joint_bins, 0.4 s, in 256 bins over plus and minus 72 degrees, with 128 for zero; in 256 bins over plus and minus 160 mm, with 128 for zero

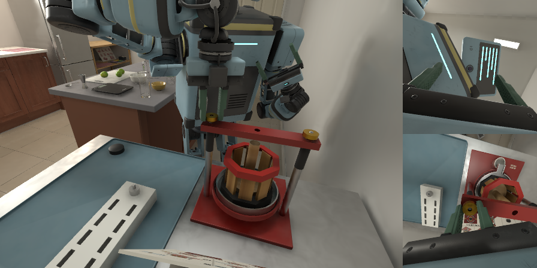R joints 129 45 -105 108 110 -89 -109, 427 -216 1151, 0 0 -100, 20 98 0, 29. L joints -2 12 -10 140 -32 62 -137, 193 113 1234, -18 -58 79, 57 59 56, 110. Torso joints 502. Base. Camera 803 -381 1337, -81 30 -50, 33 94 3

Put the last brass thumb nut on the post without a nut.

133 127 121 128 130 132 209 40 128 128 128 128 128 128 128 255 128 128 128 128
